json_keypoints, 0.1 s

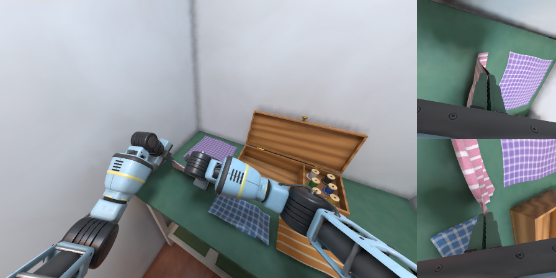R 526 -16 94, 40 -23 -89, 77 -44 46, 2. L 640 188 99, 40 -24 -89, 77 -44 46, 2. Base. Head 0 38. Camera 152 0 609, 79 0 -62, 0 -100 0
{"right": {"points": [477.9, 11.7, 200.3, 517.6, -11.7, 89.0, 534.4, -21.2, 99.2]}, "left": {"points": [592.1, 216.6, 204.9, 648.3, 183.4, 103.6, 631.4, 193.0, 93.5]}, "base": [0.0, 0.0, 0.000], "head": [-0.002, 0.663]}

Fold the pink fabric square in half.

{"right": {"points": [462.1, 20.7, 186.4, 505.2, -4.8, 76.9, 521.6, -14.1, 87.6]}, "left": {"points": [576.3, 226.2, 190.6, 635.2, 191.2, 91.5, 618.4, 200.7, 80.7]}, "base": [0.0, -0.1, 0.000], "head": [-0.004, 0.663]}
